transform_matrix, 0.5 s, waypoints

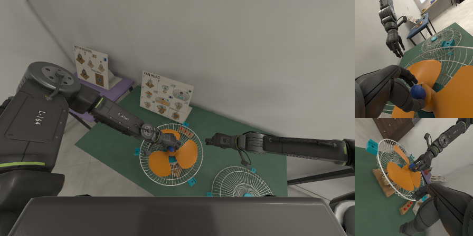R 368 -193 212, 29 2 -96, 25 96 10, 64, tips 13 1 105, 19 77 106, 6 78 106, -8 34 56, -18 33 50. L 359 29 190, -1 -7 -100, -10 99 -7, 37, tips 12 -15 105, 20 -64 106, 5 -64 106, -8 -34 55, -18 -32 50. Base. Head 0 54. Camera 127 -2 788, 58 0 -81, 0 -100 0
right matrix: -0.924 0.248 0.290 0.368 0.265 0.964 0.021 -0.193 -0.274 0.096 -0.957 0.212; gripper: 0.064; thumb: 0.013 0.001 0.105; index: 0.019 0.077 0.106; middle: 0.006 0.078 0.106; ring: -0.008 0.034 0.056; little: -0.018 0.033 0.050
left matrix: -0.995 -0.100 -0.008 0.359 -0.099 0.992 -0.072 0.029 0.015 -0.071 -0.997 0.190; gripper: 0.037; thumb: 0.012 -0.015 0.105; index: 0.020 -0.064 0.106; middle: 0.005 -0.064 0.106; ring: -0.008 -0.034 0.055; little: -0.018 -0.032 0.050
base: 0.000 0.000 0.000
head: 0.001 0.949

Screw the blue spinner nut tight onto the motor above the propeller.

right matrix: -0.924 0.248 0.290 0.368 0.264 0.964 0.019 -0.192 -0.275 0.095 -0.957 0.213; index: 0.020 0.077 0.105; middle: 0.006 0.079 0.106
left matrix: -0.444 -0.896 -0.001 0.360 -0.896 0.444 -0.012 0.032 0.012 -0.005 -1.000 0.188; thumb: 0.012 -0.014 0.105; little: -0.017 -0.032 0.050
head: 0.004 0.950
